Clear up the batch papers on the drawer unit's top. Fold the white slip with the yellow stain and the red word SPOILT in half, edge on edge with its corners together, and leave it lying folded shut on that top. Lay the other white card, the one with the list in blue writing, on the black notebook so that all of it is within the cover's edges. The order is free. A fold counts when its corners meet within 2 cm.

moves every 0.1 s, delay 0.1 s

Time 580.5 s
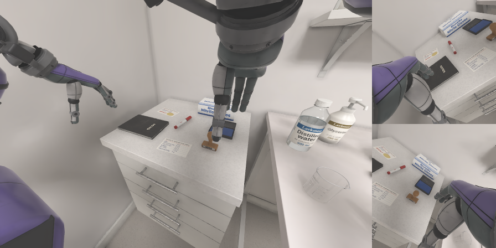C531 R519527302500600500544500590096t515488623i521606624m504606625r487607622e578492254 L432540336500600500456500410096t515512623i521394624m504394625r487393622e383542275

hold
Lt500501499i500498499
Lt500508497i500491496m500495498r500498499
Lt499515492i500485492m500486492r500491495
Lt501520487i500479486m500484489r500485490
Lt502517486i500482485m500485488r500483488
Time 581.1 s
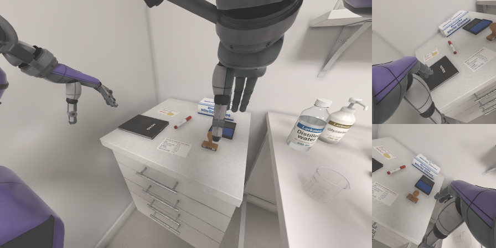C531 R519527302500600500544500590096t515488623i521606624m504606625r487607622e578492254 L432540336500600500456500410096t515523618i521386621m504385621r487388619e383542275

Lt499510490i500489489
Lt499505494m500492493r500492494
Lt499501498i500498498m500495496r500494495
hold
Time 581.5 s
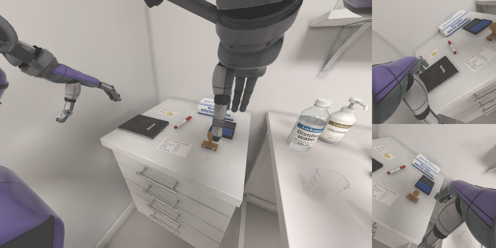C531 R519527302500600500544500590096t515488623i521606624m504606625r487607622e578492254 L432540336500600500456500410096t515536606i521371608m504372609r487372608e383542275

L504504501500503501500
L510511501501507502500
L517517502502511503500
L522522503502514504500
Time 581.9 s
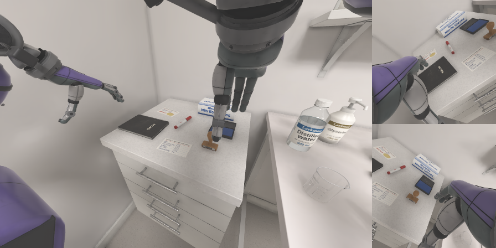C531 R519527302500600500544500590096t515488623i521606624m504606625r487607622e578492254 L435543336498600501449500414096t515536606i521370607m504370608r487369605e383542275

L525526504502516504500
L526527504502516504500
L525525504502516504500
L525526504502516504500
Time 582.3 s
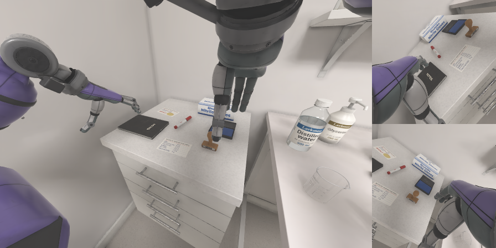C531 R519527302500600500544500590096t515488623i521606624m504606625r487607622e578492254 L445554338492600505431498428096t515536606i521370607m504370608r487369605e384540276

L525526504503516505500
L525526503503517505500
L525526503502516504500
L525526504502514503500
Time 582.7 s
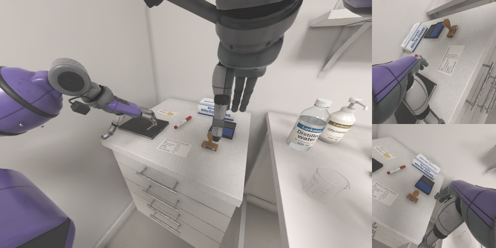C531 R519527302500600500544500590096t515488623i521606624m504606625r487607622e578492254 L456565340486598511415494447096t515536606i521370607m504370608r487369605e386535281

L525526504502511502500
L525525504501508501500
L521522504501505501500
L515517503501503501500
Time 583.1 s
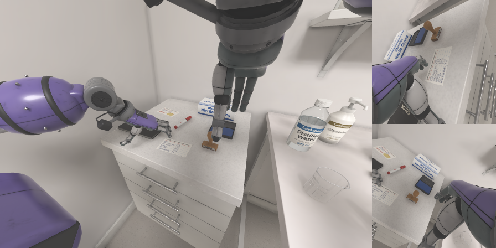C531 R519527302500600500544500590096t515488623i521606624m504606625r487607622e578492254 L467577342484598515408491461096t515536606i521370607m504370608r487369605e390526288

L509510501501502500500
L504503501
hold
L500500500
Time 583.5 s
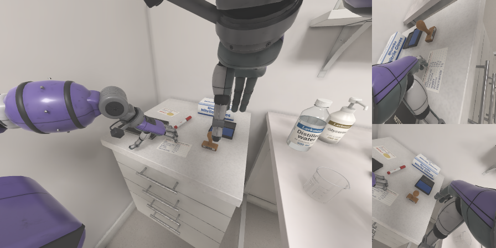C531 R519527302500600500544500590096t515488623i521606624m504606625r487607622e578492254 L471580342484597517408491463096t515536606i521370607m504370608r487369605e392525289

hold
L500501500
L500503500499500500500
L500505499
L500505499
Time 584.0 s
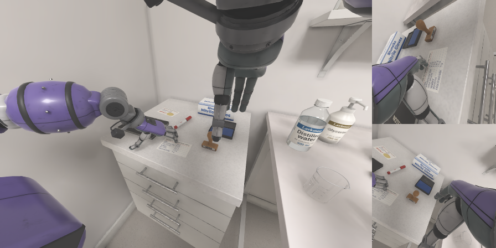C531 R519527302500600500544500590096t515488623i521606624m504606625r487607622e578492254 L471581342484597516408491463096t515536606i521370607m504370608r487369605e392525290

L500504500
L500504500
L500504500
L500504500
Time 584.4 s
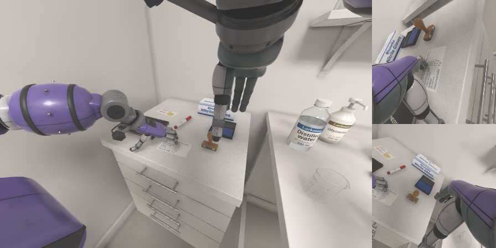C531 R519527302500600500544500590096t515488623i521606624m504606625r487607622e578492254 L471583342484597516408491463096t515536606i521370607m504370608r487369605e392525290

L500503500
L500503500
L500504500
L500504500
